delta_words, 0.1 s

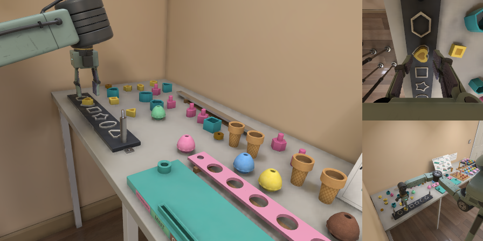R -331 301 904, 0 100 0, 82 -1 57, 48. Base. Camera 370, 2 41 91, 100 -6 0

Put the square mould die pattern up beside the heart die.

R right 26 up 17 away 20 cw 3
